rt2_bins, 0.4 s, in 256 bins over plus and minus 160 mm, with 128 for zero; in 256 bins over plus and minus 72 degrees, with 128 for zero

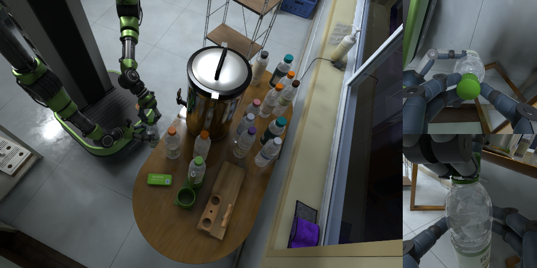R 371 25 349, 69 70 -19, 71 -60 37, 50, tips 0 -34 145, 12 33 146, -12 33 147. L 357 48 422, 29 -22 -93, 88 44 17, 21, tips 0 19 144, 12 -19 146, -12 -18 145. Base. Camera 867 -315 1435, -24 41 -88, 77 63 9

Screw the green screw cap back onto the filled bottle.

0 128 128 128 128 128 128 184 128 128 128 128 128 128 128 128 128 128 128 128 128 128 128 202 128 149 136 128 109 134 128 111 133 128 128 128
